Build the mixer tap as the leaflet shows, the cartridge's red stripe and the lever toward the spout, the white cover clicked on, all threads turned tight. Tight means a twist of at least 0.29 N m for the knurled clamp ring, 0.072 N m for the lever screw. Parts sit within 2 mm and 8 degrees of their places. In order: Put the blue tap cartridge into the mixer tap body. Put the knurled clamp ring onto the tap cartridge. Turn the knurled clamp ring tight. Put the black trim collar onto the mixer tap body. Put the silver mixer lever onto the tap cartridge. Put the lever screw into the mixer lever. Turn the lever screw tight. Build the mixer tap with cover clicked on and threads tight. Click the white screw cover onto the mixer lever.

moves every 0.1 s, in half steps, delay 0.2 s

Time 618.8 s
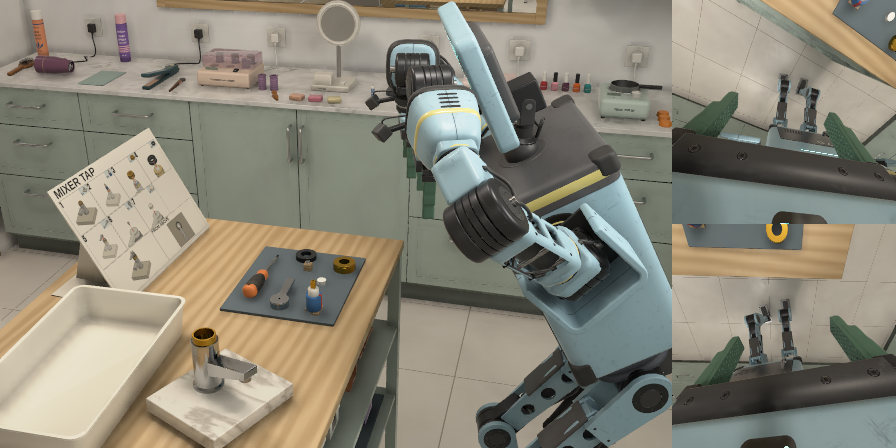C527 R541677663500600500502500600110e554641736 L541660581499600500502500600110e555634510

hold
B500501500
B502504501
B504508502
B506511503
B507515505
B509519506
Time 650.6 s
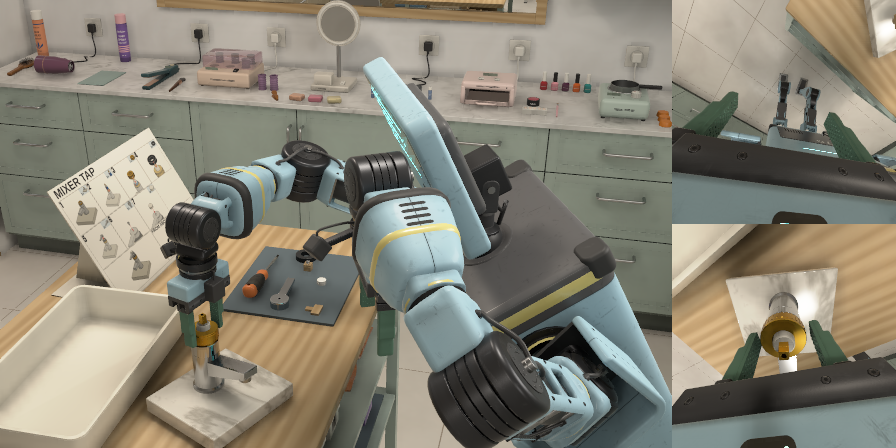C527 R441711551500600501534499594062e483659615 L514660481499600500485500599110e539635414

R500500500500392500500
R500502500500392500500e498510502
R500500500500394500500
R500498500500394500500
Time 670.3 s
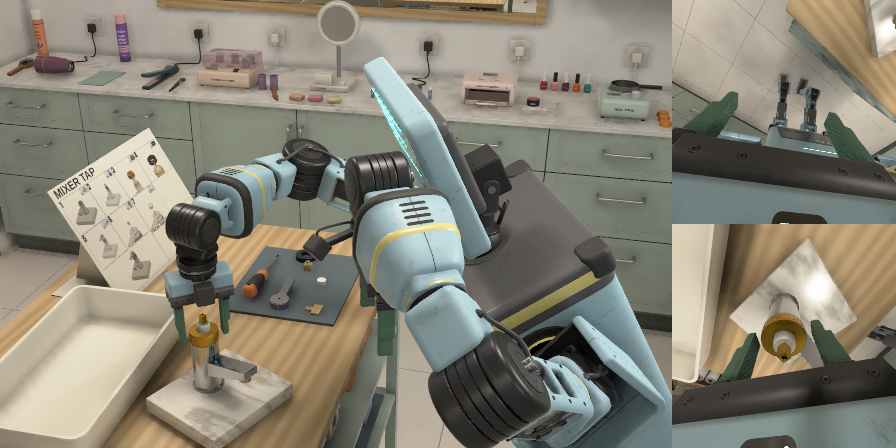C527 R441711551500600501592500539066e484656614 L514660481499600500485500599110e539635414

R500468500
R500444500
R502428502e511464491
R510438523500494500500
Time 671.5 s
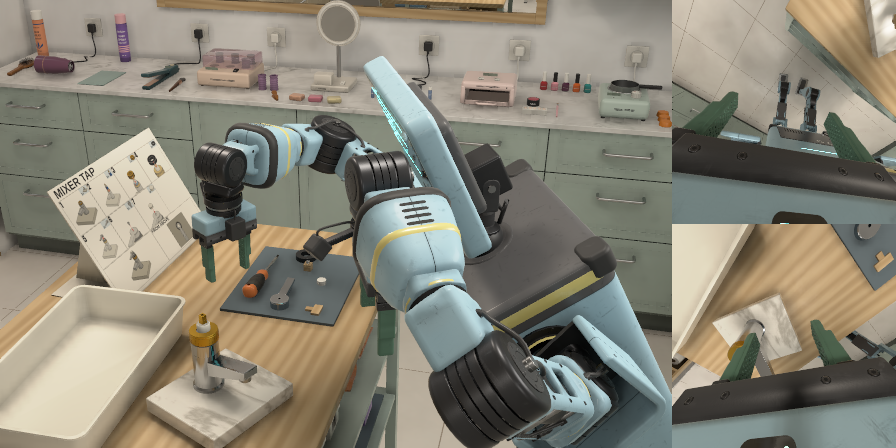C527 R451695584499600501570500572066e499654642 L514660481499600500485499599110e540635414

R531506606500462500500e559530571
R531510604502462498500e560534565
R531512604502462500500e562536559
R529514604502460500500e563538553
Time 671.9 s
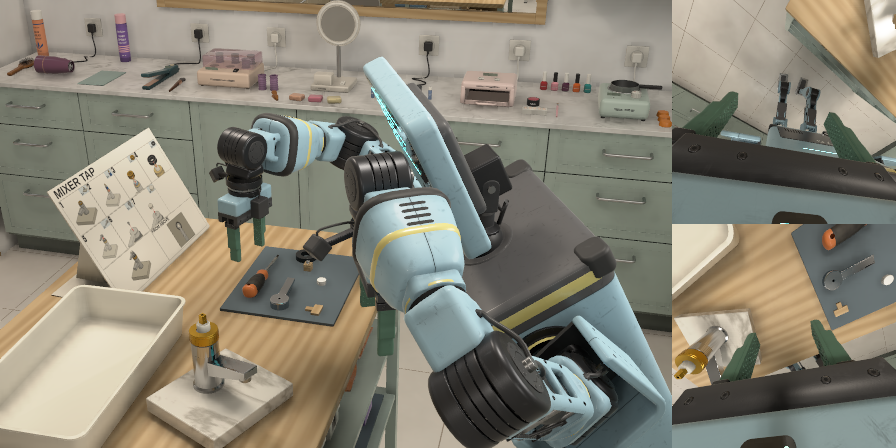C527 R459696607500600500546500589066e512661658 L514660481499600500485500599110e540635414

R531516604500460498500e563538547
R531518604500462498500
R531522604502462500500
R530524602502460500500
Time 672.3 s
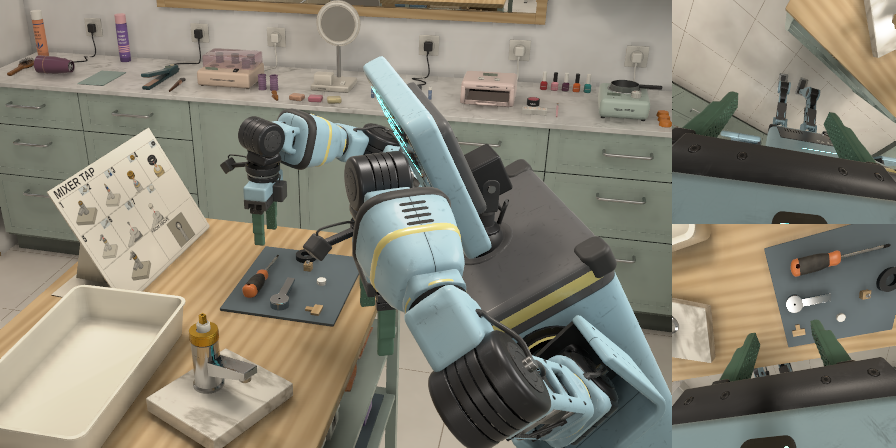C527 R466700630500600500518500598066e527670669 L514660481499600500485500599110e540635414

R530526602500460500500
R530530602500462500500
R530536598502462500500
R528542595502460500500
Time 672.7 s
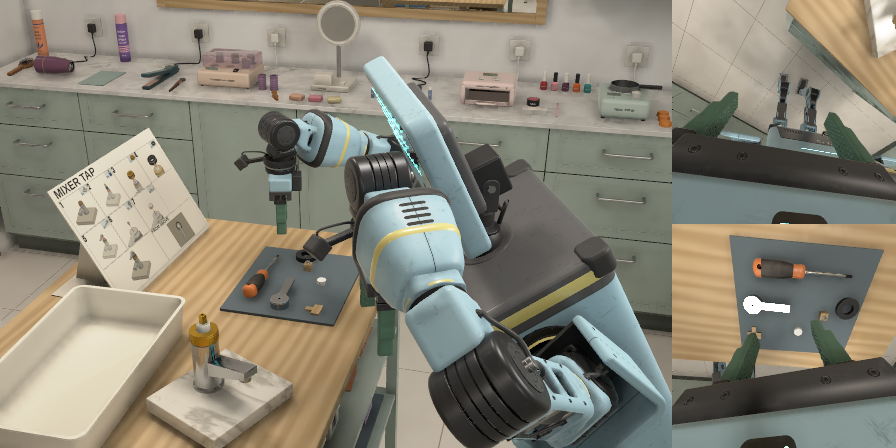C527 R473706652500600499489501599066e541678675 L514660481499600500485500599110e540635414

R526548593502460500500
R525558587502462500500
R522568579502462500500
R518570560502460500500
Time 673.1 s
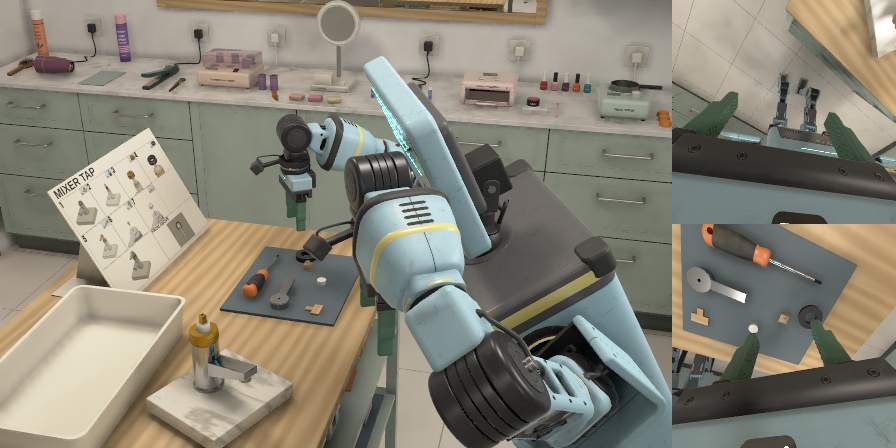C527 R479716672500600500461500592066e552684677 L514660481499600500485500599110e540635414

R512568539502460500500
R506556519500468500500
R501540508500476500500e508510499
R500520502500486502500
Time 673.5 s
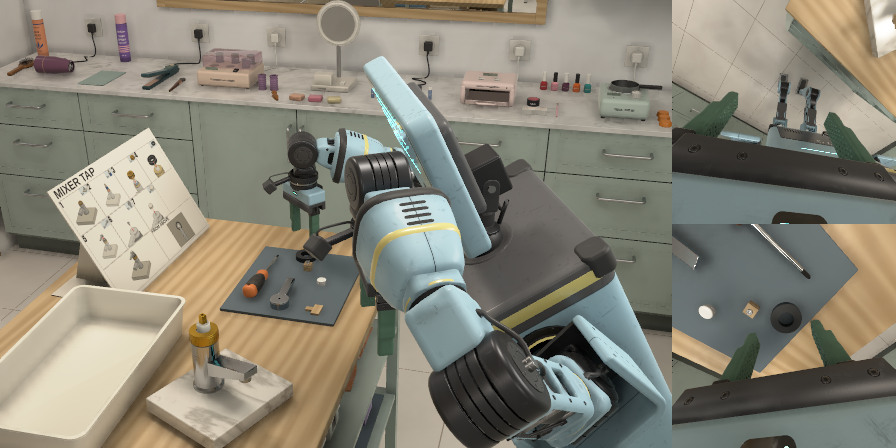C527 R482731681501600500437500578066e558687677 L514660481499600500485500599110e540635414

hold
R500500500
hold
hold
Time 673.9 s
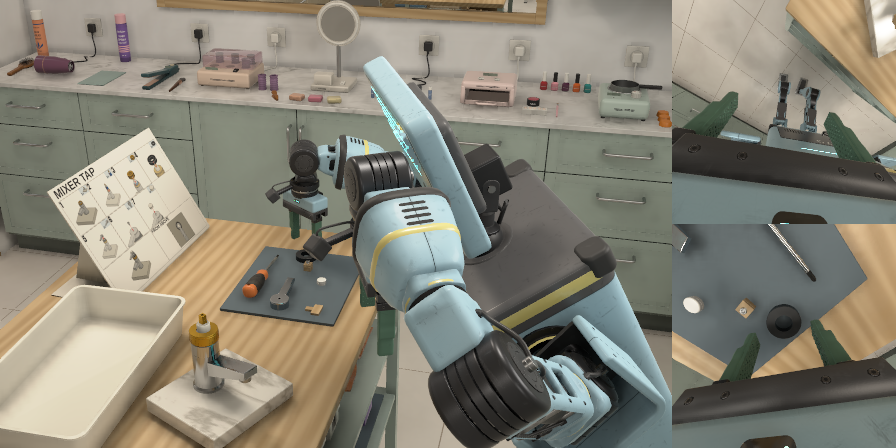C527 R482733682500600500432500574066e559688677 L514660481499600500485500599110e540635414

R500510500
R502520500
R502530500
R500536500
R500532500
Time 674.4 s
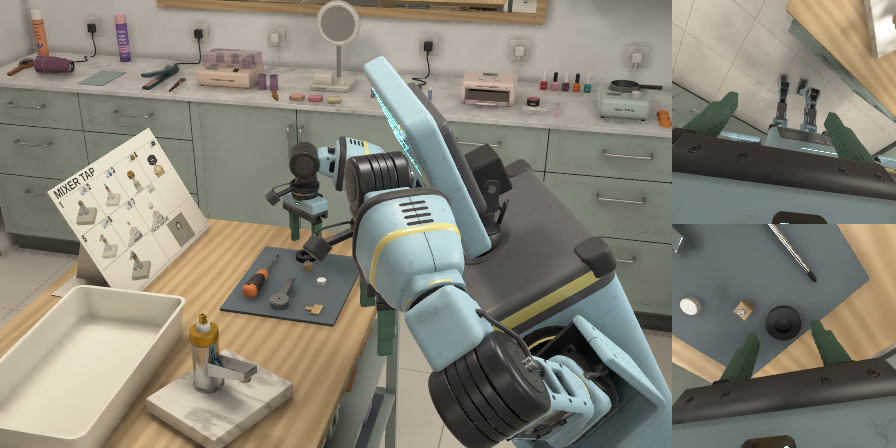C527 R483736682500600500432500574066e559688677 L514660481499600500485500599110e540635414

R500524500
R500514500
hold
hold
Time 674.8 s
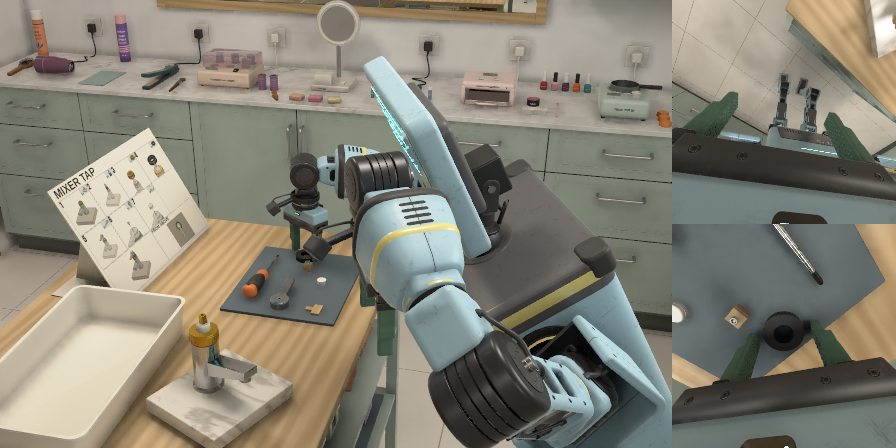C527 R483742682500600500432500574066e559688677 L514660481499600500485500599110e540635414

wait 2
R500500500500500500460
R500500500500500500460
R500500500500500500460
R500500500502500500460
R500500500500500500490
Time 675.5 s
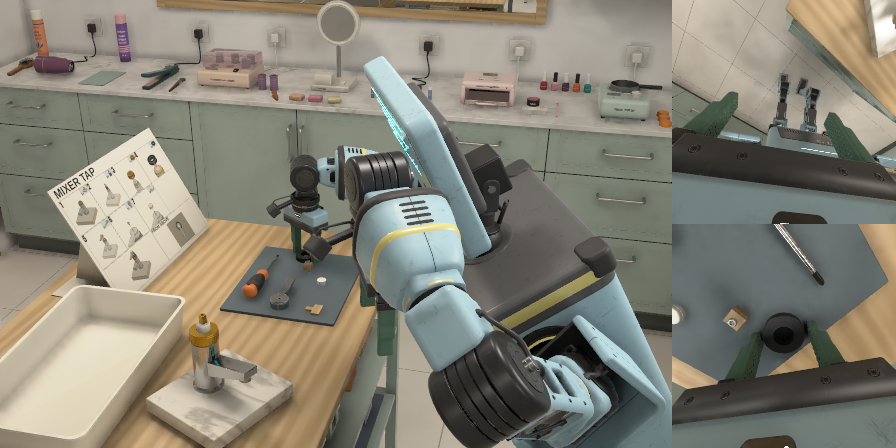C527 R483743682500600500432500574050e559688677 L514660481499600500485500599110e540635414

R500500500500500500490
R500494500500500500490
R500478500
R500454496
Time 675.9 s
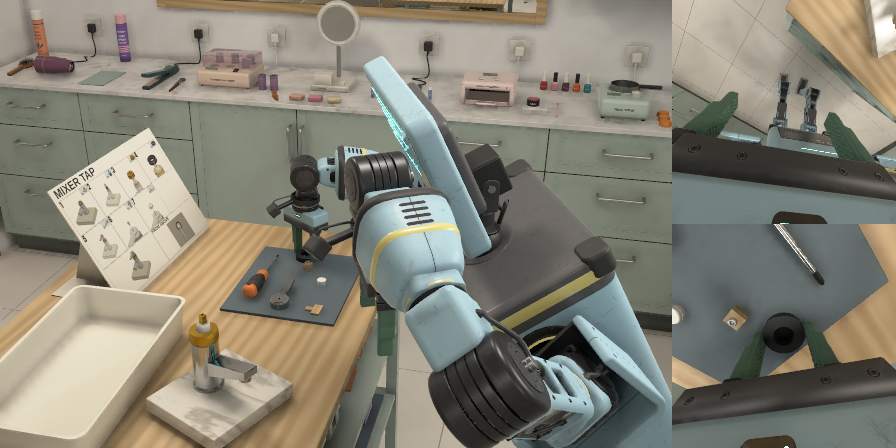C527 R483743682500600500432500574050e559688677 L514660481499600500485500599110e540635414

R497428486
R493414471e478494500
R485412452e468490499
R481416436500500498500e460482498
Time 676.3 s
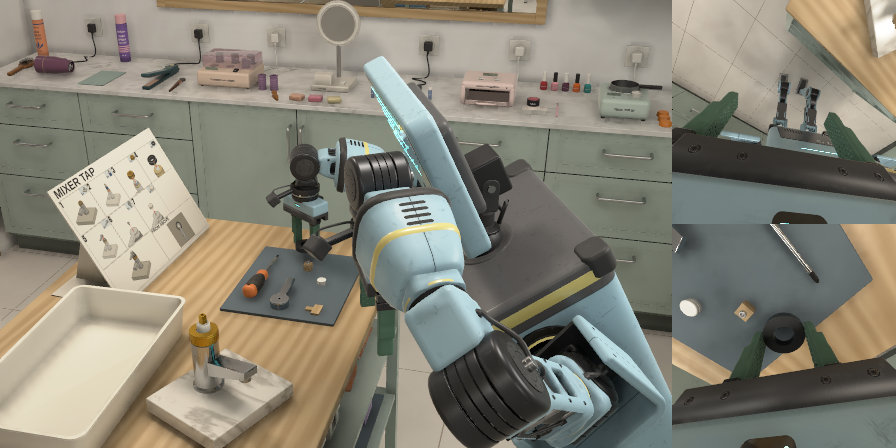C527 R482731680499600500432500574050e558687677 L514660481499600500485500599110e539635414

R476426423e452476495
R475440415e447476492
R474448407
R472454403
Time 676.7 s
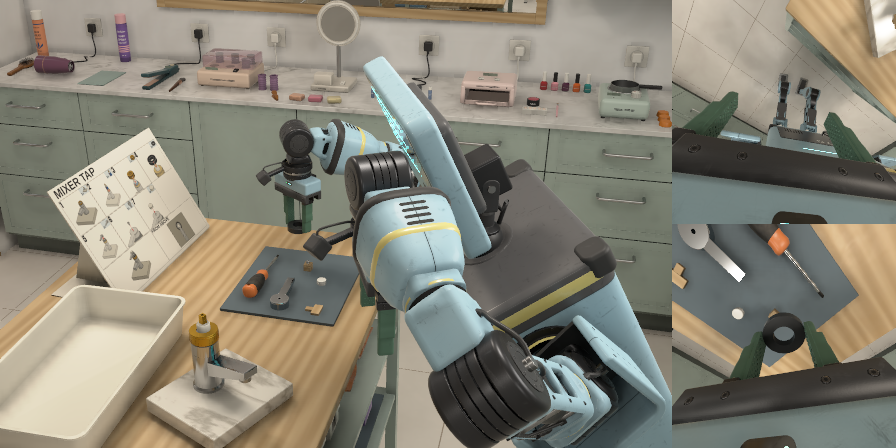C527 R477714665500600500433500574050e548682676 L514660481499600500485500599110e539635414

R470460400
R470466400
R468470400e435460471
R468474398
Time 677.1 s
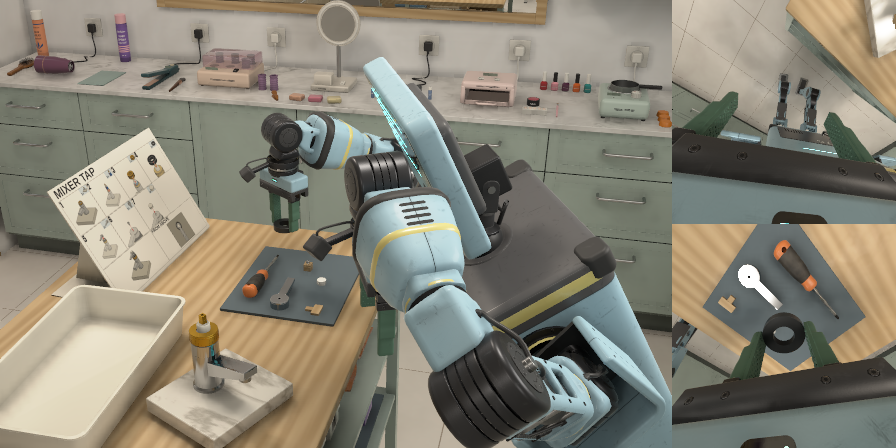C527 R471704644500600501433500574050e534676673 L514660481499600500485500599110e539635414

R469476396
R469480396
R469482396
R469486396
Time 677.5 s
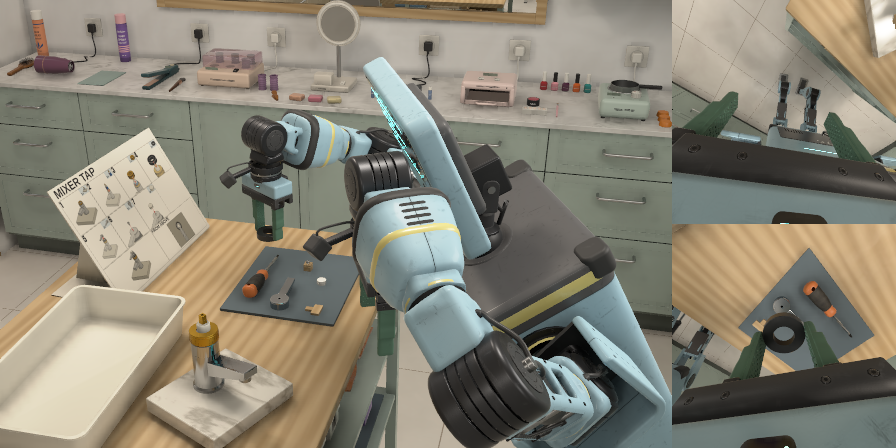C527 R464698622500600501433500574050e519667664 L514660481499600500485500599110e539635414

R469486394e434464437
R469488394e439466433
R469490396500498500500e441470427
R469494396e444474422
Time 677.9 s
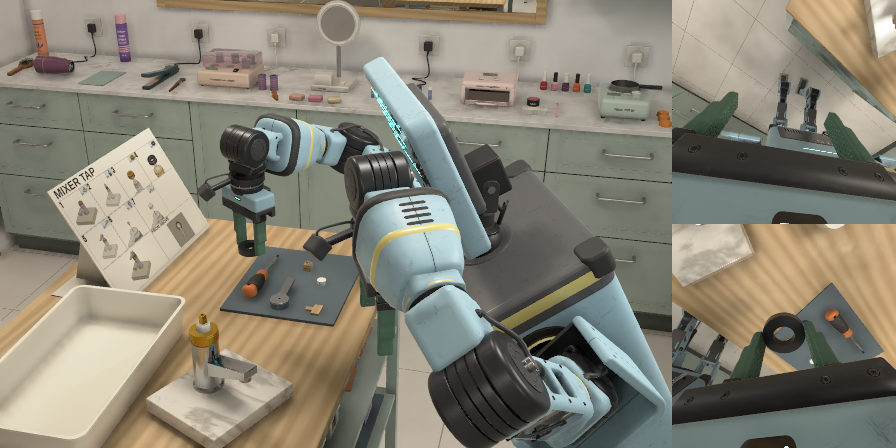C527 R456695599500600501433500574050e504660651 L514660481499600500485500599110e539635414

R469496394500500500500e448478418
R469498394e451482412
R469498394e457486411
R470500400e463490412
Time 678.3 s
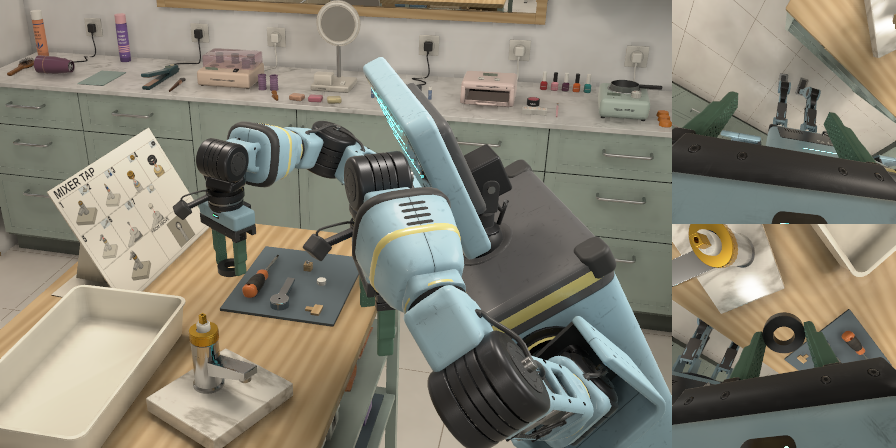C527 R449694576501600501432500574050e492655633 L514660481499600500485500599110e539635414

R473506413e472494421
R479508431
R485508454
R491508473
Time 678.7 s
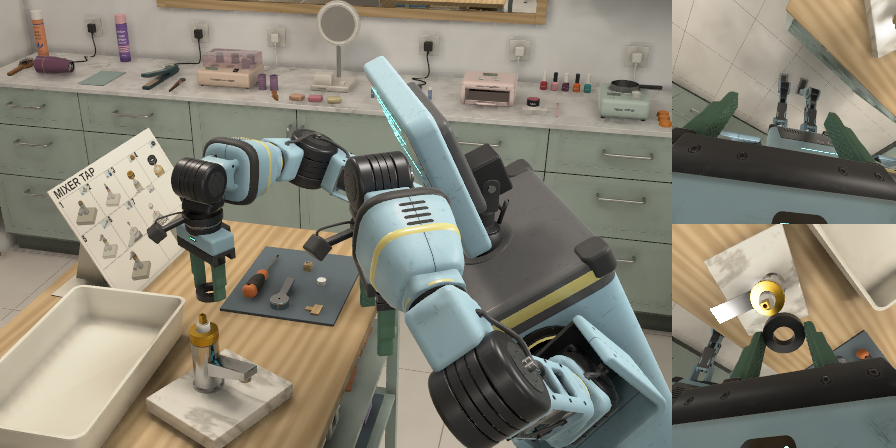C527 R442695556501600501432500574050e486653615 L514660481499600500485500599110e539635414

R497506490
hold
hold
R500500500
